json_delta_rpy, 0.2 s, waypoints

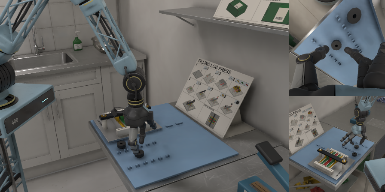R 599 101 870, 0 4 -100, 6 100 4, 48, tips 0 -37 176, 30 125 156, 0 34 178, -30 125 157. Camera 896 -881 1489, -24 90 -37, 97 24 -4

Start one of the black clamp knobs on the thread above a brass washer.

{"arm": {"position": {"x": 0.0, "y": 0.0, "z": -6.0}, "rotation": {"roll": 0.0, "pitch": -0.5, "yaw": 1.2}, "thumb": {"thumb_x": 0.0, "thumb_y": 0.1, "thumb_z": 0.1}, "index": {"index_x": 0.0, "index_y": 0.4, "index_z": 0.1}, "middle": {"middle_x": 0.0, "middle_y": 0.3, "middle_z": 0.1}, "ring": {"ring_x": 0.0, "ring_y": 0.3, "ring_z": -0.2}}}
